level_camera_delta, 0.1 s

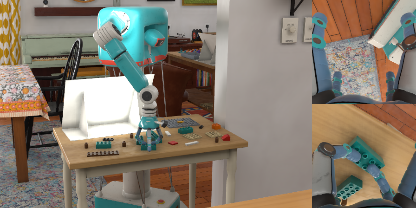R -31 579 1711, -1 100 -1, -100 -1 -4, 20, tips 0 -16 110, 96 0 108, 0 17 111, -94 0 111. L -97 862 2735, 5 100 -6, 80 -8 -59, 126, tips 0 73 123, 73 0 123, 0 -73 123, -73 0 123. Base. Camera 1339, 0 23 97, 100 0 0

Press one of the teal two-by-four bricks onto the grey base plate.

R499503500500500500501t500499501i500500500m500500500r497500497 L500500500500500500500 B500500500
